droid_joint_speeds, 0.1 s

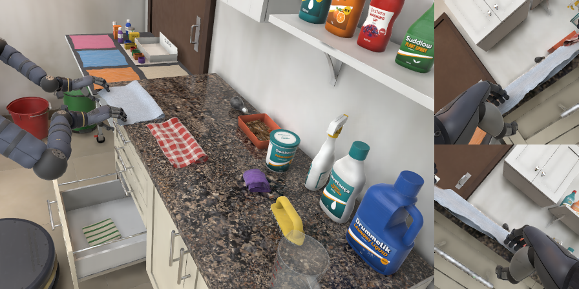R joints 50 28 -86 107 -31 -75 92, 584 -35 715, 71 5 -71, 70 5 71, 50, tips 15 15 124, 21 80 125, 4 80 125, -13 79 121, -27 81 109. L joints 41 58 -75 114 -36 -53 103, 585 224 715, 71 -5 -70, -70 5 -71, 51, tips 15 -14 124, 21 -80 126, 4 -79 125, -12 -79 122, -28 -81 109. Torso joints 692. Base. Camera 269 -1289 1509, 45 69 -56, 87 -47 12

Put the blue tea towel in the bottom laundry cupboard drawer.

[-0.09, -0.03, -0.05, -0.13, -0.44, 0.03, 0.23, 0.56, 0.000, 0.010, 0.000, 0.000, -0.013, 0.000, 0.000, -0.014, 0.000, 0.000, -0.015, 0.000, 0.000, -0.017, 0.000, -0.13, -0.07, 0.05, -0.14, -0.50, -0.02, 0.27, 0.55, 0.000, -0.019, 0.000, 0.000, 0.017, 0.000, 0.000, 0.012, 0.000, 0.000, 0.020, -0.005, 0.000, 0.017, 0.000, 0.000, 0.000, 0.000, 0.00]
